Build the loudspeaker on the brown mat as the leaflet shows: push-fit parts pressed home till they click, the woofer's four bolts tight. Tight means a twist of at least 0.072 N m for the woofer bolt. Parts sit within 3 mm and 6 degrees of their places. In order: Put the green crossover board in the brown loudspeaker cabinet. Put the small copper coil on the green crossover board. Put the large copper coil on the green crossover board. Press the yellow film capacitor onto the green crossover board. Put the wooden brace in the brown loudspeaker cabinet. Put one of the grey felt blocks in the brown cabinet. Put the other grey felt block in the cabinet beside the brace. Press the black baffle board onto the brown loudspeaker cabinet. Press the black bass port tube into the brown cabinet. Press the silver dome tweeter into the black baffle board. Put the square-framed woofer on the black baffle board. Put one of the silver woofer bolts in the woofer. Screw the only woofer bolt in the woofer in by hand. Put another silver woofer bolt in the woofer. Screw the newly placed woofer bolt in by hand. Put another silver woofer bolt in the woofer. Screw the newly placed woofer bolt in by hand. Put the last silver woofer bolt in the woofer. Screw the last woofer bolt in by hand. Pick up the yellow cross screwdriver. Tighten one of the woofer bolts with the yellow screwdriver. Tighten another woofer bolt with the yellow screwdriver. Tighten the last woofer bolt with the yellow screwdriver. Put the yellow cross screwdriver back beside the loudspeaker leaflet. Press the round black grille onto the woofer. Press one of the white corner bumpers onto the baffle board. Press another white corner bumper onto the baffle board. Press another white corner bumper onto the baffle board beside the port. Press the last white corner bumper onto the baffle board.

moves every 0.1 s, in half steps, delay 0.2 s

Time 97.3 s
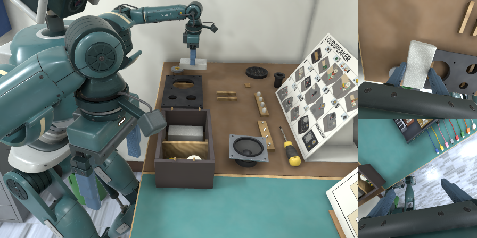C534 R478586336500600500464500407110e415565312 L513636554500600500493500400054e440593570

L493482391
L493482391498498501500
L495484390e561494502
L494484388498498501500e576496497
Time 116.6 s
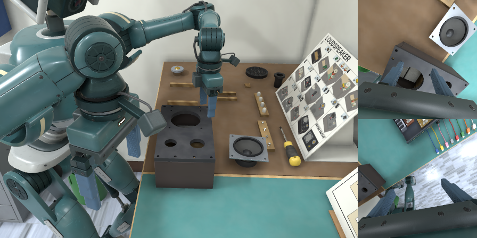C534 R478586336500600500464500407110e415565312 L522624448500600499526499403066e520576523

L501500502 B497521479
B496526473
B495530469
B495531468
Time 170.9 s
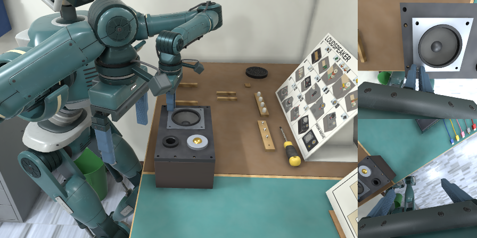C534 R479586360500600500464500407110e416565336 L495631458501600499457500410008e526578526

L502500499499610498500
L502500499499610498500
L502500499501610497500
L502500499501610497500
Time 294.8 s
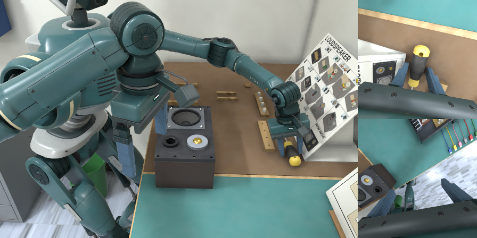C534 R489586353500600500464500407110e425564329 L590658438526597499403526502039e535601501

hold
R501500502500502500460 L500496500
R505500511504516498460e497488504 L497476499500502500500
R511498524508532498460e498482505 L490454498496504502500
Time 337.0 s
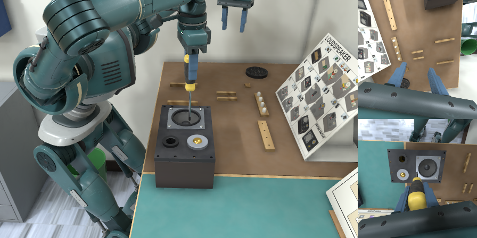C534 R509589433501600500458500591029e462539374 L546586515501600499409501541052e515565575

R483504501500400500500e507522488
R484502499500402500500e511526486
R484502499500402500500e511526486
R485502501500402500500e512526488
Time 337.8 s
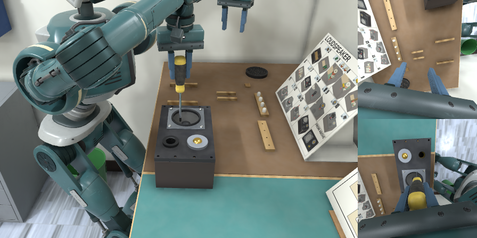C534 R502590433500600500406500465029e466550368 L546586515501600499409501541052e515565575

R485504501500400500500e505514496
R485504501500402500500e497506495
R483502501500404500500e498504496
R485502501500408500500e494498496
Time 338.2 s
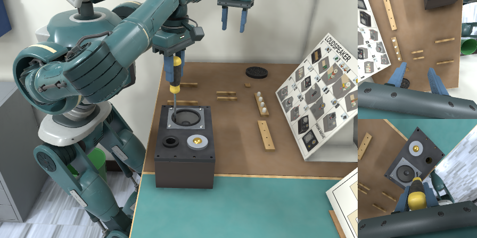C534 R498591433500600500455500411029e467554366 L546586515501600499409501541052e515565575

R488502499500426500500e496500497
R491500500500448500500e501506497
R496500500500472500500
hold
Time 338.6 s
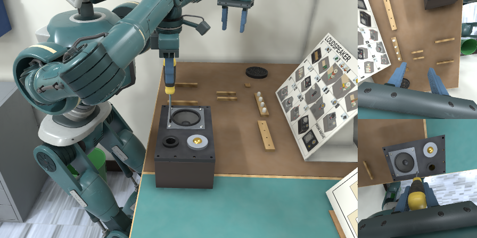C534 R495591433500600500518500402029e467555366 L546586515501600499409501541052e515565575

hold
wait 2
R501502502
hold
R499502503
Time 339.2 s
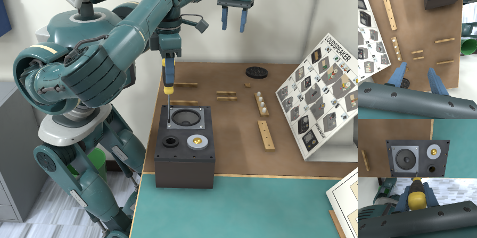C534 R495591433500600500522500402029e467555366 L546586515501600499409501541052e515565575

R498504501
R500506500
R500508500
R500508500
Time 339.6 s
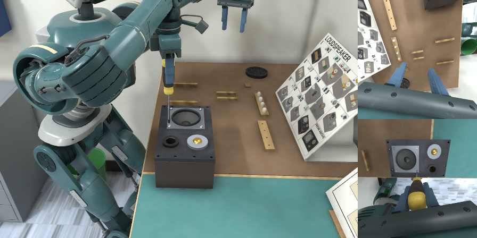C534 R495593434500600500522500402029e467556366 L546586515501600499409501541052e515565575

R500506500
R500506500
R500508500
R500500500
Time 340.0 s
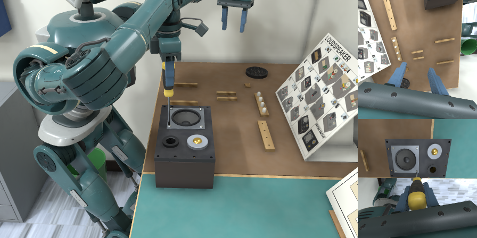C534 R495594434500600500522500402029e467556365 L546586515501600499409501541052e515565575

hold
hold
hold
hold
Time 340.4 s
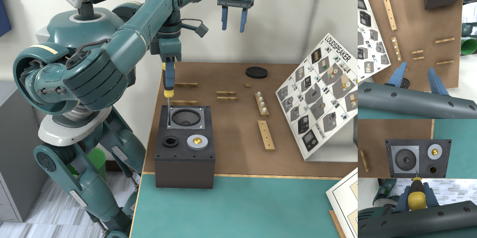C534 R495594434500600500522500402029e467556365 L546586515501600499409501541052e515565575

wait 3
R499502498
R499504498
R500506500498506501500
R498506501498542501500
R498506501499580503500
R498506501499600503500e479470499
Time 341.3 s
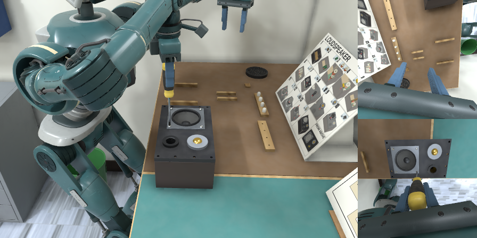C534 R495594434500600500510500400029e467556365 L546586515501600499409501541052e515565575

R498506501499602503500
R498504501501602502500
R498504501501604502500
R499504503501604502500e481470507
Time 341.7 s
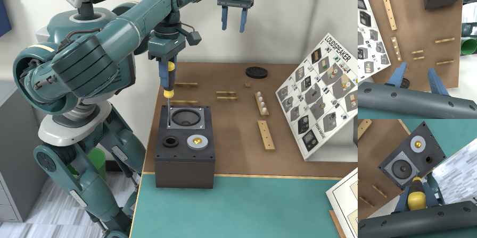C534 R495595434500600500439500421029e463549366 L546586515501600499409501541052e515565575

R499504503499602503500
R499506503499600503500e481468511
R499506503501602502500
R499506503501604502500
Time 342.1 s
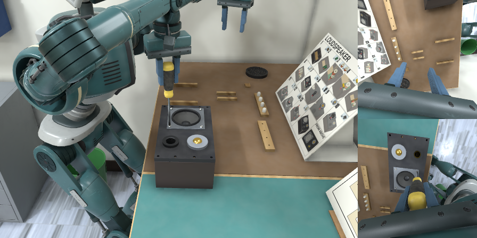C534 R495595434500600500401500485029e459543368 L546586515501600499409501541052e515565575

R501506502501604502500e478468515
R501506502501602502500
R501506502501602502500
R501506502501602502500e479470521
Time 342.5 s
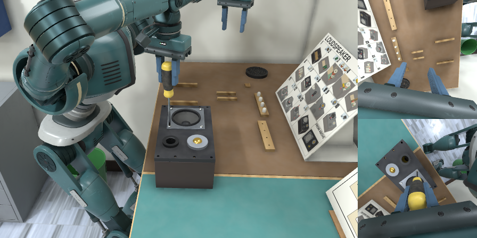C534 R495594434501600500419500559029e454536371 L546586515501600499409501541052e515565575

R501506502502602504500
R501506502501602502500
R501508502501604502500e476466529
R501508502501604502500e473464532
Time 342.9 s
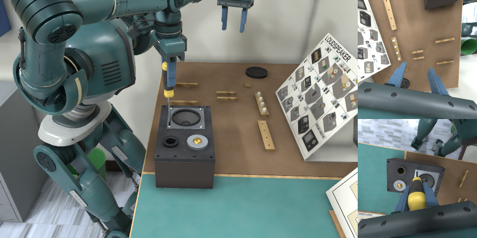C534 R495594434501600500482500598029e449529375 L546586515501600499409501541052e515565574

R500508500501602502500e480474527
R500508500501604502500e490486516
R500508500501598502500e499498503
R500500500500470500500e503502496
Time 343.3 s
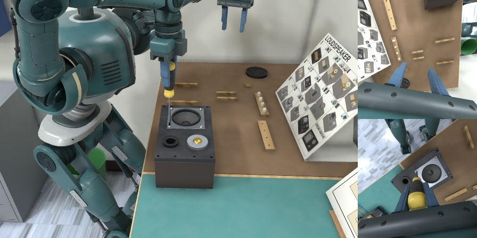C534 R496594434501600500562500578029e444523381 L546586515501600499409501541052e515565575

hold
hold
hold
hold
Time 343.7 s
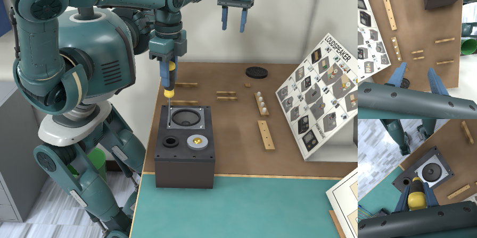C534 R496594434501600500544500590029e445524380 L546586515501600499409501541052e515565575

R502500499500502500500
R502498499500512500500
R500496500500518500500
R500494500
R500492500
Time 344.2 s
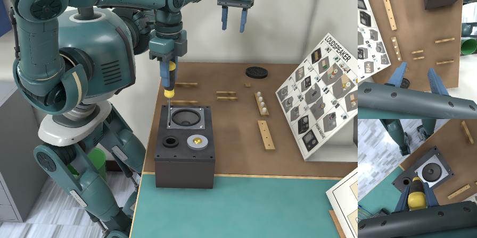C534 R496594434501600500549500587029e444523381 L546586515501600499409501541052e515565575

R500490500
R500492500
R500496500
R500498500
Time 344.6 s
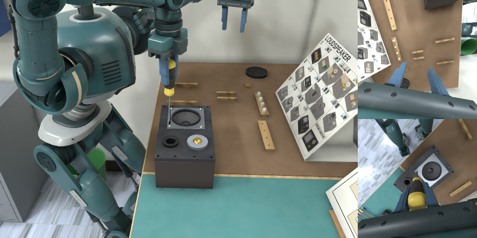C534 R496592434501600500552500586029e443523381 L546586515501600499409501541052e515565575

hold
hold
R500474500e503508492
R503452501500494500500e503510488
R507456506500468500500
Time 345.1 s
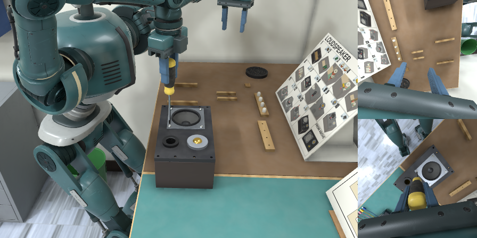C534 R496592434501600500552500586029e444523380 L546586515501600499409501541052e515565575

R513476514500440500500
R517492518500418500500
R520502519500406500500
R520506519500404500500e545526501
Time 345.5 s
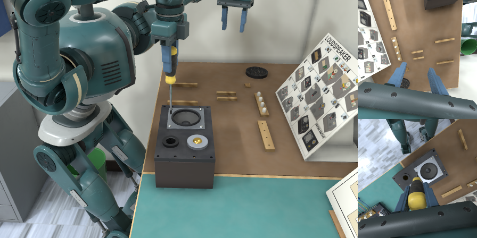C534 R498584436501600500522500597029e449527379 L546586515501600499409501541052e515565575

R521508521499404498500e543524502
R521508521501404497500e544528504
R520508519500404500500e544530504
R520506519500404500500e536522510
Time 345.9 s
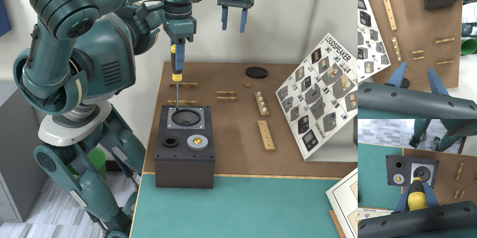C534 R503585441501600500444501583029e459533379 L546586515501600499409501541052e515565575

R521506521500402500500e535520513
R521508521502402499500e538528511
R521508521502404499500e538532511
R521506521500404500500e537530513
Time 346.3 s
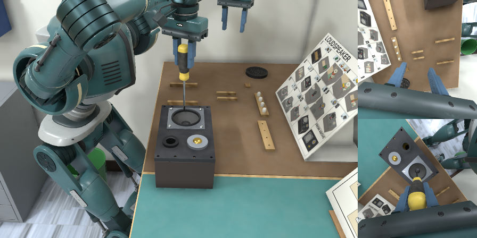C534 R507587445501600500406501533029e468538381 L546586515501600499409501541052e515565575

R521506521500402500500e536530516
R521508521500402500500e534530515
R520508519501402497500e532530516
R520506519501402497500e530530517
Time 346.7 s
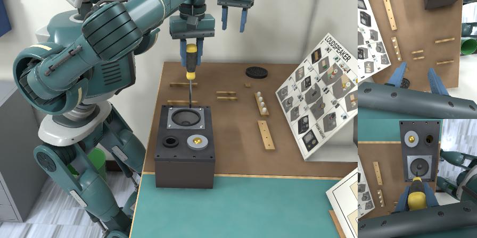C534 R511589450500600500408500462029e475545385 L546586515501600499409501541052e515565575

R518506520500402500500e530530521
R521506521500404500500e526526523
R520506519500410500500
R514506516499428498500
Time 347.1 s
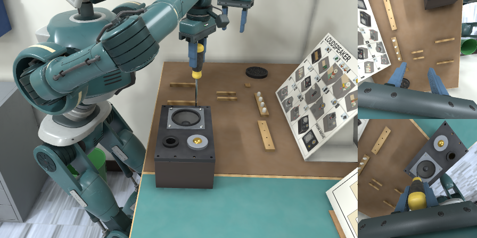C534 R516590455500600500466500406029e482551389 L546586515501600499409501541052e515565575

R510504511501450497500
R505502506500474500500
R503500501500492500500
hold
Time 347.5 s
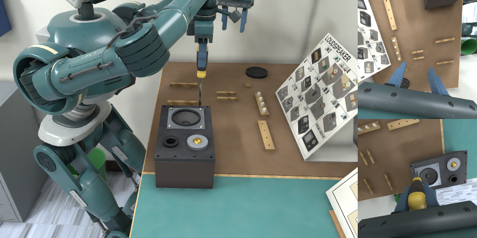C534 R518591457500600500505500400029e485555392 L546586515501600499409501541052e515565574

R500500500500500500500
hold
R499500498
hold
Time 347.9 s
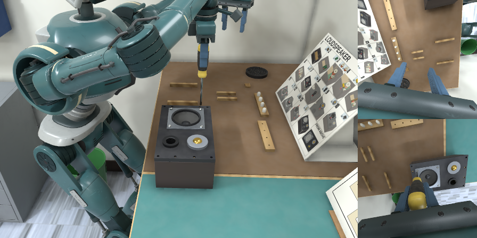C534 R519591457500600500505500400029e485555392 L546586515501600499409501541052e515565574

R498502496
hold
R499504498
R500506500
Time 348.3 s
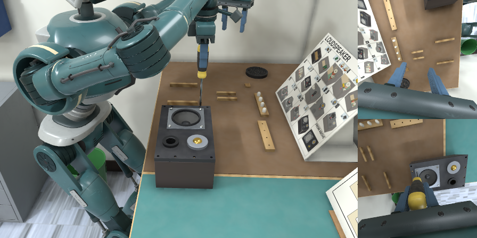C534 R518592457500600500505500400029e485555391 L546586515501600499409501541052e515565574

R500508500
R500508500
R500508500
R500508500
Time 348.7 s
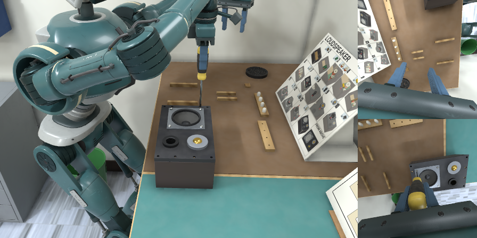C534 R518593457500600500505500400029e485556391 L546586515501600499409501541052e515565574

R500508500
R500508500
R500498500
hold
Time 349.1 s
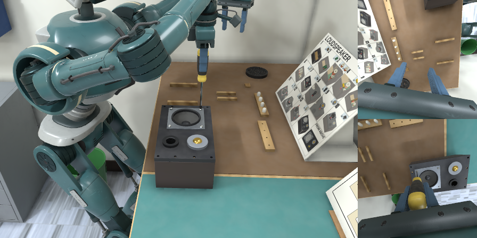C534 R518595457501600500505500400029e485556390 L546586515501600499409501541052e515565575

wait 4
R500502500
hold
R499504498
R499506498501506502500
R498506501499544503500
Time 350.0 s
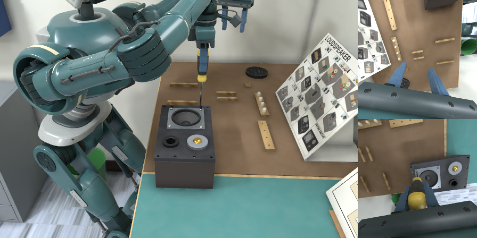C534 R518595457501600500505500400029e485556391 L546586515501600499409501541052e515565575

R499506503499586503500
R497506504499606503500
R499506503501608502500
R499504503501610502500e486472502
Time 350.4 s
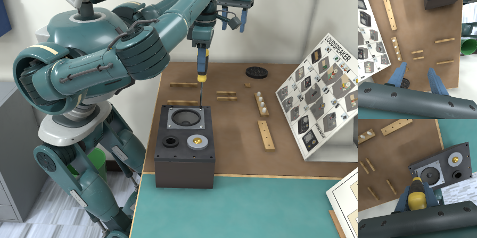C534 R518595457500600500464500407029e484554391 L546586515501600499409501541052e515565575

R499506503501610502500
R499506503499610503500
R502506504499610503500
R502506504499610503500
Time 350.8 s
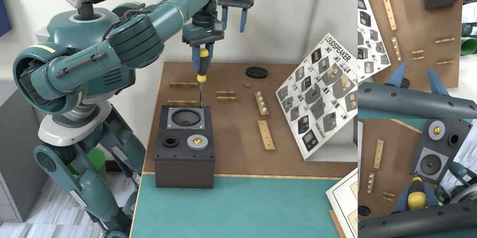C534 R518595457501600500407501462029e481548392 L546586515501600499409501541052e515565575

R501506502501610502500e483470510
R501506502501610502500
R501506502499608503500
R501508502499608503500
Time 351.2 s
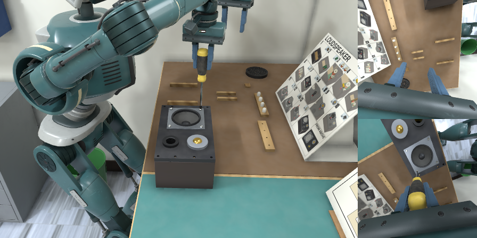C534 R519595457501600500410501543029e477542394 L546586515501600499409501541052e515565574

R500508500499610503500
R500508500499610503500e480468518
R500508500499610503500e477466522
R499508498499610503500
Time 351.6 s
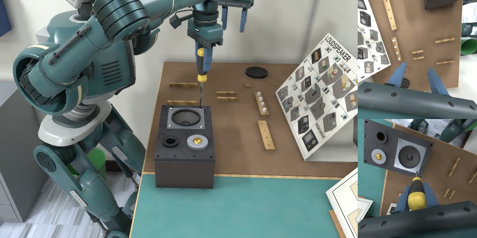C534 R519595457501600500469500595029e473535397 L546586515501600499409501541052e515565574

R499508498499610503500
R499510498499610503500
R500500500500500500500
hold
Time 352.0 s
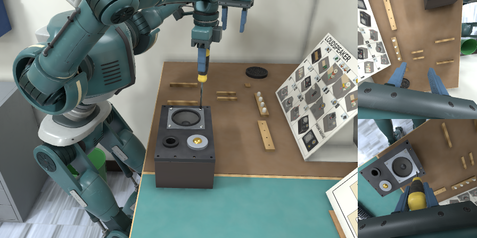C534 R520595457501600500548499588029e468529402 L546586515501600499409501541052e515565575

hold
hold
hold
hold
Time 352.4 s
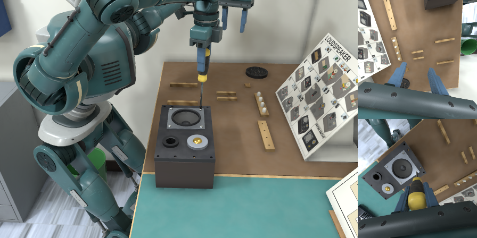C534 R519594457501600500539499592029e470531400 L546586515501600499409501541052e515565575

R500500500500506500500
R500500500500516500500
R500496500500516500500
R500492500500508500500
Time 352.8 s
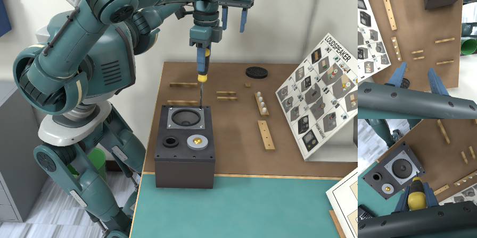C534 R519594457501600500542499591029e469530400 L546586515501600499409501541052e515565575

R500490500
R500490500
R500492500
hold
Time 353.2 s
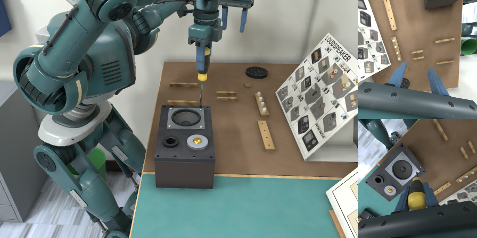C534 R519593457501600500547499588029e469530401 L546586515501600499409501541052e515565575

hold
R500498500 L498500496498500501503
R502484499502500499500 L494500472491500504500e500490496
R504472494507500497500 L486500442482500508500e504484489
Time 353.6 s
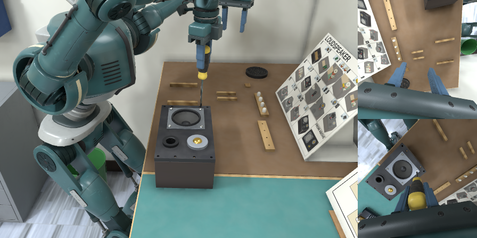C534 R519592457501600500547499588029e469530401 L546586515500600499409501541052e515565575

R510488478524498489500 L478498415473500513500e511488481
R514514465542496480500 L472496398466500516500
R517528457550494479500 L472496389464500517500
R518526454551494476500e462560376 L472496387462500518500
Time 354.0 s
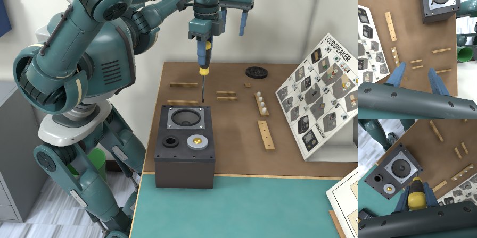C534 R521590454507599512546486588029e465532388 L542586501493598483409501541055e518563571

R517524457551494476500e458570387 L472494389462500518500
R514522460547496478500 L471492390462500518500
R513516465535498481500 L471492390462500518500
R509510476525498486500 L474494397464500517500
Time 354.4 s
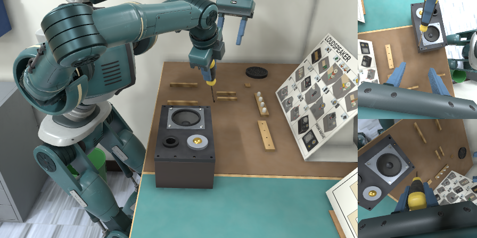C534 R525596444522585549536447577029e457547363 L537584477481589458409500541055e523564564

R504506489513498494500 L481494421469500514500
R501502497504500498500 L487494444478500510500
L493496470
hold
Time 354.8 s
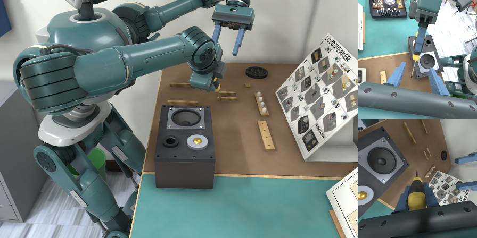C534 R526598440527574562530433568029e454554357 L532583457472574439409500541055e527568558

hold
hold
hold
L494514487498500501500
L488528475
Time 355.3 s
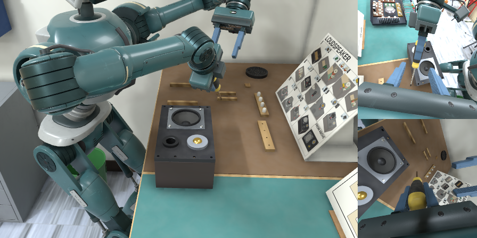C534 R526598440528574561530433568029e454553357 L531583455471572437409500541055e528568557

L483542464
L480546458499498498500
L482542462
L486534469e508502483
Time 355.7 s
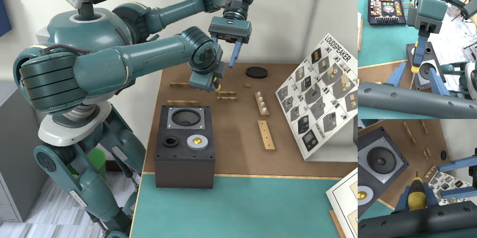C534 R526598440528574561530433568029e454553357 L528591447472571436409500541055e530570554

L488528475e507502486
L491522480e506504489
L495514489e503500492
hold
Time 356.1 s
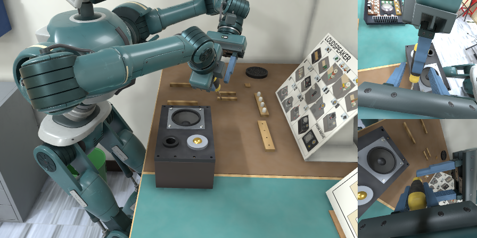C534 R526598440528574561530433568029e454553357 L525597441472571436408501540055e532571550

hold
L500500500498500501460
L500500500498500501460
L500500500500500500460
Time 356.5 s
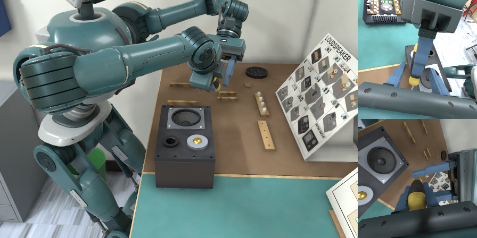C534 R526598440528574561530433568029e454553357 L525598441472571435408501540051e532571550

L500500500500500500460
L500500500500500500467
hold
hold
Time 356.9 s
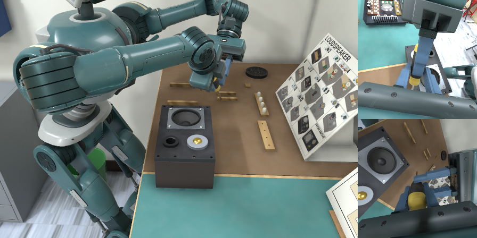C534 R526598440528574561530433568029e454553357 L525598441472571435408501540031e532571550

hold
R502500499500500500527
hold
hold
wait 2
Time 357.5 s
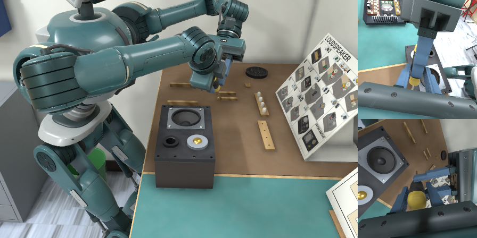C534 R527598440528574561530433568050e454553357 L525598441472571435408501540031e532571550

hold
R496488491
R488470475
R480450457
